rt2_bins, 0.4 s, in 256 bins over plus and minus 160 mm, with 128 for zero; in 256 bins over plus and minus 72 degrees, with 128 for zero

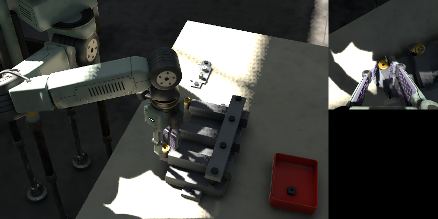R 643 -49 83, 0 0 -100, 0 100 0, 30. Base. Camera 1134 -553 895, -50 51 -70, 72 70 0

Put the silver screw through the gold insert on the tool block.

0 123 139 147 128 128 131 189 128 128 128
